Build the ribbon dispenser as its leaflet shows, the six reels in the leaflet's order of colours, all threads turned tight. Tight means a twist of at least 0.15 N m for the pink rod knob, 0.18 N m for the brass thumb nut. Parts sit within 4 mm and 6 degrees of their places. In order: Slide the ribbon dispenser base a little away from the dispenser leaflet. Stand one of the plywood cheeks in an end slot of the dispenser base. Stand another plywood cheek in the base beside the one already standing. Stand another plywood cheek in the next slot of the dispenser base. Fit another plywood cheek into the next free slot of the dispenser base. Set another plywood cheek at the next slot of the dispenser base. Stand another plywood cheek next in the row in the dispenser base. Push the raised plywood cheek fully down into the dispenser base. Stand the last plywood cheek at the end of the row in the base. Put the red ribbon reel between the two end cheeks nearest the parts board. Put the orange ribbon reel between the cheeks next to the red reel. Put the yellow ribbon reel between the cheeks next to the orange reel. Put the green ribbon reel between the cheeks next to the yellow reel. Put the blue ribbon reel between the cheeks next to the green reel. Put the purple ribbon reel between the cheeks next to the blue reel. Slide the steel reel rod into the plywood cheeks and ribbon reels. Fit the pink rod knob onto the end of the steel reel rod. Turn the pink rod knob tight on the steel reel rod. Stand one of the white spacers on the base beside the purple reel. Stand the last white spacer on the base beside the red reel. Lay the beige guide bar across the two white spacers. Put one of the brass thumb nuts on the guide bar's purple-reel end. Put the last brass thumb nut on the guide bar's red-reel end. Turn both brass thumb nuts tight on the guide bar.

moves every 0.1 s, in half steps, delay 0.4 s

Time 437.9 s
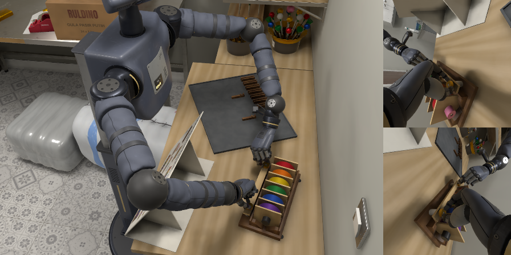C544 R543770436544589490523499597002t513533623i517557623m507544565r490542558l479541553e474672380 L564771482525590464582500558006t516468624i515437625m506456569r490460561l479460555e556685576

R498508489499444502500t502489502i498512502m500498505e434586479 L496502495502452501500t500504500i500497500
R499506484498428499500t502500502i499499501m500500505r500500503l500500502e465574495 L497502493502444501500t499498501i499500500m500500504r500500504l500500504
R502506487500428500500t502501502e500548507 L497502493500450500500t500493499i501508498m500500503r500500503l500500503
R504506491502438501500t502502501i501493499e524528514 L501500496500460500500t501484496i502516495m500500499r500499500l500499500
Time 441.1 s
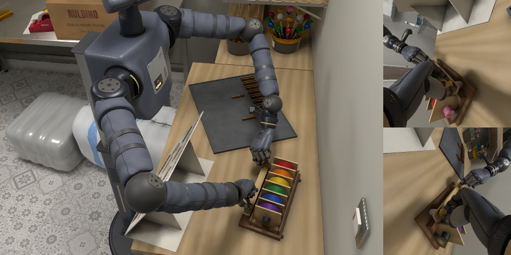C544 R543770437544589492517500599003t511533623i516559624m506543571r490540563l479539557e472675379 L563771482528590466578499562005t518467624i515437625m507456565r490458558l479459553e556686577

R498506496t504506499m500500499
Rt503505499i501495499r500501499 Le497510501
Le490528508
Rm500500499l500500499 L506500492t497484494i503515495e482546512
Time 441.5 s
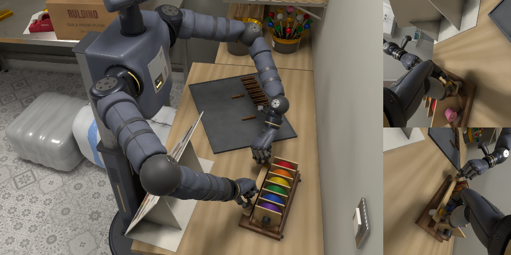C544 R543770437542589485532501595002t512534624i516559624m506543570r490540562l479540556e482665383 L563771483522590462586500550003t518465623i516440624m507455563r490458556l478458551e555690576

Rm500501498r500500499 Lt496486494i502513495e478554511
Rr500500498l500500499 Lt496488495i502512496e476554510
Rt503504499i500497499m500501498r500501498l500501498 Lt495489496i501511496e474554506
Rt503503500i500498499m500500499 Lt496486495i502513496e472554502
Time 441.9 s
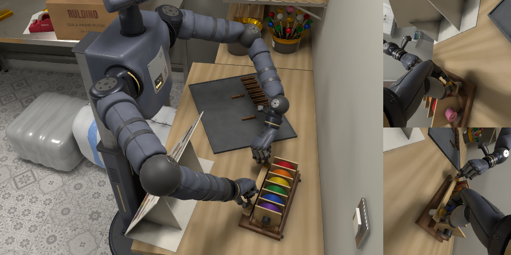C544 R543770437543589485532500595002t512534624i516559625m506543569r490541561l479540556e482665383 L563771483522590463586500550002t518465624i516440624m507455563r490457556l478458551e554692577

Rt503501500i500499500l501500500 Lt497483494i503515494e470556499
Rm500499501r500499501l501499501 Lt497482493i503516494e467556495
Rt504502500i500499500r500499502l501499502 Lt496483494e465556491
Rt504501500i500500499m500499502 Lt496482493e463554487
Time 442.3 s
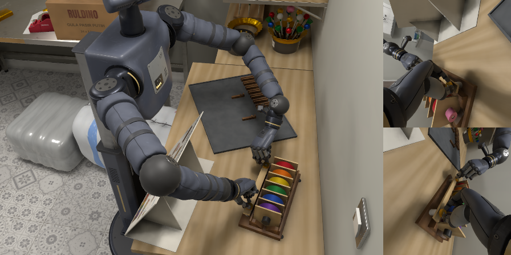C544 R543770437543589485532500595003t512534624i516559625m506545567r490542559l478541554e482665383 L563771483522590463586500550004t518466623i516440624m507455563r490457556l478458551e549703580

Rm500500502r500500502l500500502 Le461554483
Ri500501500m500500502 Le460554477
Rt503503500i500497500 Le459552472
Rt504506499i501495499 Le465540473
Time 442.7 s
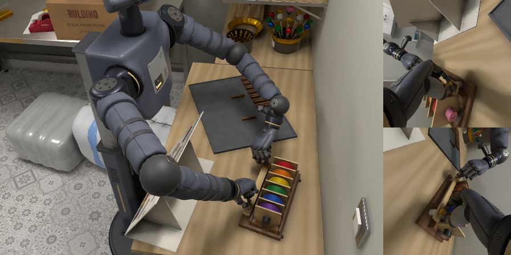C544 R543770437543589485532500595003t512534624i516560625m506544568r490541560l479540555e482665383 L563771483522590462586500550003t518465623i517441624m507455563r490457556l478458551e543714580

Rm500500499
Ri501494499r500500499l500500499
Rm500500498
Rm500500498r500500498l500501498 Lt495483494i501515494
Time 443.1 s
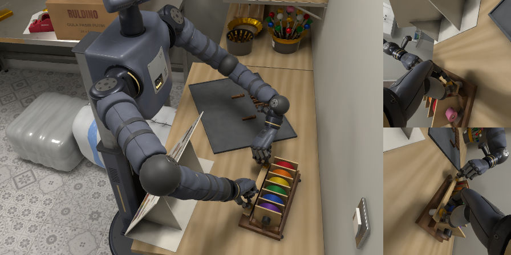C544 R543770436543589485533501595003t512534624i516560625m506544570r490541562l479540556e482665383 L563771483522590462586500550003t519465623i517441624m507455563r490457556l478458551e534725576

Rt503505499i500497499m500500498 Lt495484494i501514495
R498506496502500501500t502503499i500499499m500500499 Lt497492498i500507498
Rt500500499i500501500m500500501r500500501l500499501 L505500493500498500500t501500500i501500500
Rt500498500i500502500l500499501 Lt500501500i501499500
R499506497500498500500t501497500i500503500 Lt499502500i500497500
R499508497500492500500t501495501i500504500 L505502496497488501500t498503500i500496500
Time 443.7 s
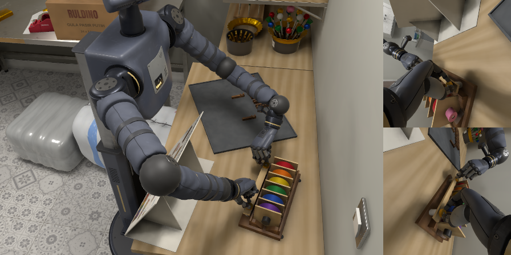C544 R543770437543589485532500595002t512534624i516559625m507544567r490541560l478541554e482665383 L563771483522590463586500550003t518465623i517440624m507455563r490457556l478458551e532727574

R501508496502484501500t502489501i499509500m500500502r500500502l500500502 L505504493497472501500t496508500i499492500m500501503r500501502l500501502
R500510493502470501500t504487501i499509500 L503504492500452500500t494510500i498491500m500502507r500501504
R501512488499454502500t505486501m500500502e440580481 L502504494502432501500t493509500i498494501m500502507r501503505l501502506e456532526
R500512483497444501500t507487501m500500502r500500502l501500502e461568493 L499504494502416501500t497504500m500501507r500501506l501501503
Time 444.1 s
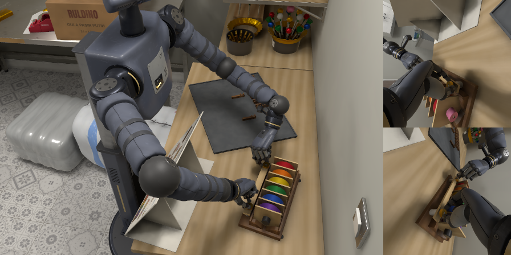C544 R543770436543589486532500595004t511533623i516561625m507544568r490541561l478540555e481665383 L563771482523590463586499551007t521468624i518438625m507455563r490457556l478458551e532727574

R501512484500438500500t507484503m500500502e489554505 L498504492500406500500t499500500i499501500m500500505r500500504e427548501
R503512485502440501500t507483503m500500502r500500502e509540511 L500502490498410499500i500501500r500499503l501501503
R503506495502454501500t502496501m500500502l500500501e523522513 L500502493500430500500r500500502
R501500498500470500500t498505500m500500502r500499501l500499501 L501500498500454500500r500500502
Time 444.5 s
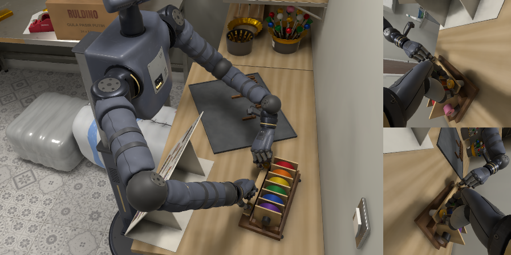C544 R543771437544589495511501599012t511531622i515571625m507544570r490541563l478540557e472676379 L564771481534590472564500576020t516477624i516429625m507457569r490459560l478459554e526731578

R499498502500486500500t497507500 L501500503501478498500l500500502
Rt497506500r500499501 Lr500500501
Rt496507499
Rt496508499 L499502502500500500500
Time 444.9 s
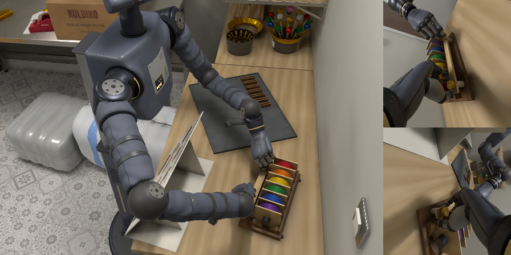C544 R543772435543590513470501596028t518515625i515572625m507543572r490541565l479540559e473684381 L564771480543590496509500600020t515478624i515429626m507457573r490459564l479461558e512741575

R502500504t496509499
Rt497503499i500494500 Lt500494501i499506500
R504496508t498504499i500496500 L498502506t500490501
R506496509502500501500t498510498i501494499m500500499r500500499l500500499 L497504508t500493500i500506500
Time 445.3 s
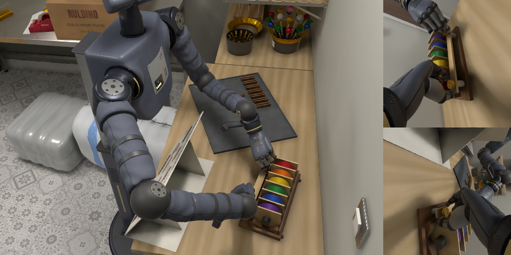C544 R542772435542590515464500593025t518517625i515572625m507543574r490540566l479539559e474684381 L564771480544590500500500600020t515478624i515429626m507457574r490459566l479461560e509742573

R506496509502502501500t499519496i502489497m500500497r500500497l501500497 Lt500494500i501506500
R504498508500508500500t498527493i503482494 L501502503501508503500t501494498i501509498l500500499
R502498508500520500500i502484495m500500497r500500497l501501497 L499502504501528503500t502486495i503518494m500500497r500500497l500500497
R500498510500534500500m500500497r500500497l501501497 L500502507500552500500t503479492i504522491l501500497
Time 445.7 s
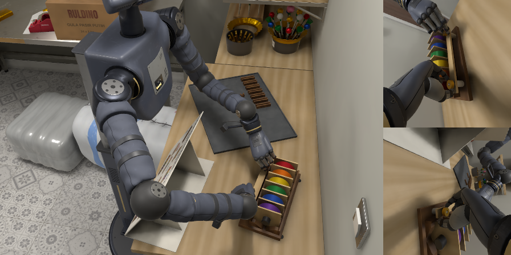C544 R543772435542590515465500594023t518518625i515568625m507543574r490540566l479539559e474684381 L564772481544590500499500600013t515473625i515433626m507457574r490459566l479461560e509742573

R503498507500548500500t500518495i502484495m500500497e482478488 L500502510500574500500m500500497r500500497e568454535
R502496508500556500500m500500497r500500497l500500498 L502502511500588500500t503480493i504522492m500500497r500500497l501499497e574448519
R502498508500560500500t501519495m500500497r499500497l500500498 L503502509499594502500m500500497e571452495
R503498509501556498500m500500497l500500498 L503500509501590503500m500500497r500500497e562458472
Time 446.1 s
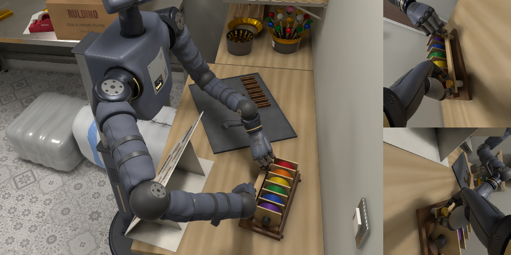C544 R543772435542590513471500596009t518529623i517562624m507543571r491540563l479539557e473684381 L564772481543590497508500600009t514470624i515435626m507457573r490459565l479461559e512741576

R503496509501544498500t501519494m500500497r500501498l500501498 L503500507501580503500m500500497r500500497l500500498
R502498504501530498500t501512497i501491497m500500499l500500499e553444522 L503500507499562502500t501488497i501514496m500500499r500500499l500500499
R502498501498516499500t500503500i500499500m500500501r500500501l500500501e526478511 L499500504499532502500t500498499i500502499m500500501r500500501l500500501
R501498503498500499500t500499500i500502500m500500502 L498500503502500501500t500501500i500498500m500500502
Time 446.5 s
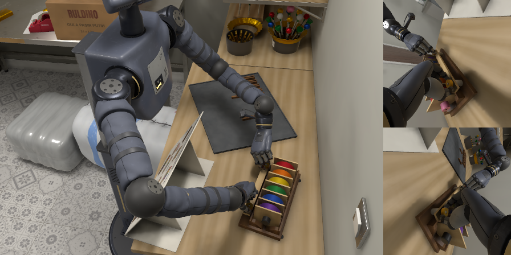C544 R543772436543590496510500600009t517528623i517562624m507544567r491540560l479540554e472677379 L564772481535590473563499578008t515469624i516435625m507456569r490460561l479460555e526731580

R501498503500484500500t500498500i500503500 L494500501503468499500t500502500i501497500
R500500500500468500500 L494500498501440498500t501503500i501496500
R501500496500456500500 L493500495500420500500t501503500i500497500
R498500492500446500500t499502499 L495500494500408500500
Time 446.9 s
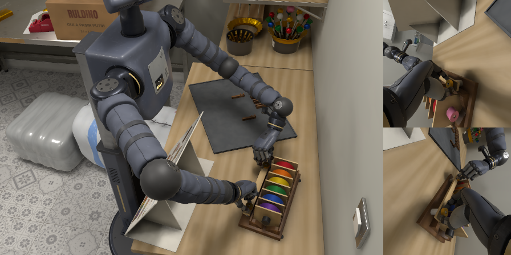C544 R543772436541590486533500595010t517527624i517562624m507544565r491541558l479540552e481667383 L564772482519590460590501544009t515470624i515435625m507456567r490460560l479460554e534725573

R498500492500442500500 L497500493500406500500t500502500e434548508
R502500494500444500500t497500500i498500501m499500508r500500507l500499506 L498500492498412499500t500495500i499504500m499500506r500500505l500501505
R504500498500450500500t498498501 L500500493498426499500t500495500i499504500
R501500498502464501500i499499501 L501498496499446497500i499504500
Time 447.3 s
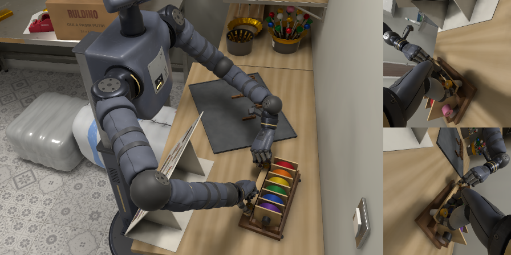C544 R543772437544590494512500599015t518524624i517565624m507544566r490540559l479540553e474676380 L564772482532590471567500574014t515473624i517432625m507456568r490460561l479460555e528729579

Ri500496500 L501498498501474498500t500497500i500499500
R502498501500502500500t500502500i500498500e504494501 L502500501501502498500t500495499i500507498l500500499
R501500503500520500500t500512497i501490497m500500498r500500498l501500499e492490494 L502500504500528500500t501487496i502516495m500500497r500500497l501500497
R501500503500536500500t501521495i503483494m500500497r500500497l501500497 L501502506500552500500t502479493i503524492
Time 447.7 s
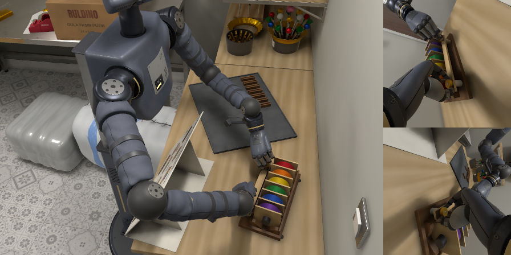C544 R543772436543590512473500596015t515524624i515566625m506543572r490540564l478539558e473684381 L563772481543590495511500599011t515471624i516433626m506457573r490460565l479461559e514739578

R499500504500548500500t502520495i503482494m500500497 L503502507500574500500i503522493m500500497l501499497e569452533
R498500506500556500500i503482494m500500497r500500497 L504500508500588500500t501480493m500500497r500500497l501500497
R500500507500558500500t503521493i503480492m500500497r500500497l501501497e516450499 L507500507499594502500m500500497e569450491
R502500508500554500500t503522493m500500497 L508500506499592502500m500500497r500500497l500500498e559460467
